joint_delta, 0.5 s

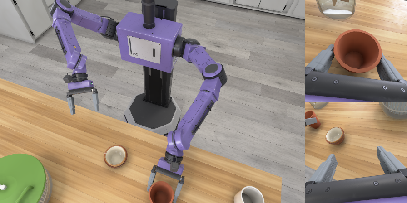R joints 141 33 49 100 95 34 31, 625 -65 155, 67 42 -61, 46 -88 -10, 94. L joints -66 141 -129 62 84 32 23, 795 355 60, 82 0 -57, 0 -100 0, 94. Torso joints 635. Camera 979 391 896, -55 -22 -81, -37 93 0

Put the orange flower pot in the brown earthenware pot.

R500500500501500500500500 L511500505499507516482488
